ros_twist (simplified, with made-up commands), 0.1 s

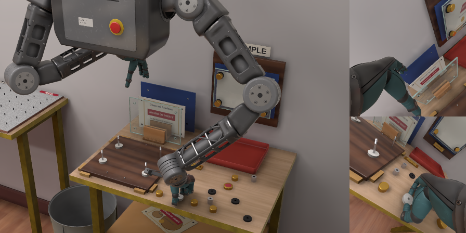R -32 -247 2, 0 0 -100, 100 0 0, 14, tips 17 26 106, 18 66 107, 6 44 70, -10 40 62. L 278 82 259, -1 1 -100, -98 18 1, 96, tips 15 12 123, 21 -106 124, 4 -106 125, -13 -107 122. Base. Camera -1231 -764 1025, 80 36 -47, 42 -91 1

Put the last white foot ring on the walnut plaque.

right_twist: {linear: {x: 0.087, y: 0.072, z: 0.144}, angular: {x: 0.00, y: 0.00, z: 0.00}}
right_gripper: {position: 0.000}
right_thumb: {thumb_x: 0.009, thumb_y: 0.005, thumb_z: 0.003}
right_index: {index_x: 0.002, index_y: -0.009, index_z: 0.003}
right_middle: {middle_x: 0.000, middle_y: 0.000, middle_z: 0.000}
right_ring: {ring_x: 0.000, ring_y: 0.000, ring_z: 0.000}
left_twist: {linear: {x: 0.000, y: 0.000, z: 0.000}, angular: {x: 0.00, y: 0.00, z: 0.00}}
left_gripper: {position: 0.096}
left_thumb: {thumb_x: 0.000, thumb_y: 0.000, thumb_z: 0.000}
left_index: {index_x: 0.000, index_y: 0.000, index_z: 0.000}
left_middle: {middle_x: 0.000, middle_y: 0.000, middle_z: 0.000}
left_ring: {ring_x: 0.000, ring_y: 0.000, ring_z: 0.000}
cmd_vel: {linear: {x: 0.000, y: 0.000}, angular: {z: 0.00}}
